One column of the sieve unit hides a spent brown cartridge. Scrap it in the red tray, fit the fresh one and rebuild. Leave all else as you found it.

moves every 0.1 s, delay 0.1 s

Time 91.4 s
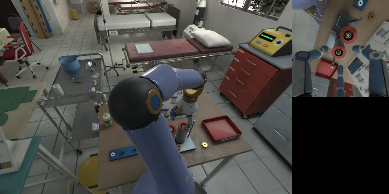C544 R548635354500600500484500599071t500457647i538521646m462522647e497543298

R511532506e504509524
R505533502501501499500e502508519
R502530500
R500523499
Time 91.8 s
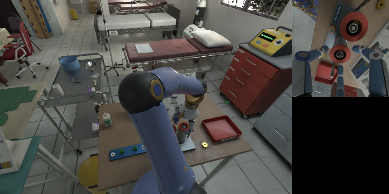C544 R552648355500600500487500599071t500457647i538521646m462522647e499547307

R499516500t500503500i498499500m502498500
R500508500t500509500i493496500m507496500
R500502500500499500500t500512500i490494500m510494500
Rt500502500i497499500m503498500
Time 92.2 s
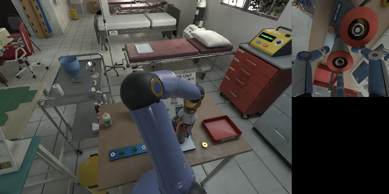C544 R552653355500600500486500599057t500465647i532518646m468518647e499548309

R500499500500499500500t500505498i493496498m508496498
Rt500509497i489494496m511494496
R500500500500501500500t500513496i486492495m514492495
Rt500511497i487493496
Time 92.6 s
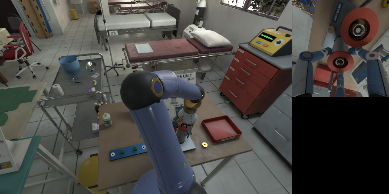C544 R551653355500600500486500599049t500467646i528516645m473516646e499548309

hold
hold
R500491500
R500480500
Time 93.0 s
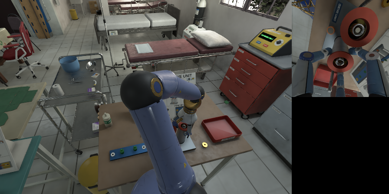C544 R552652355500600500487500599048t500468646i528516645m473516646e499548309

R500467500
R500457500
R500450500
R500448500e499491480
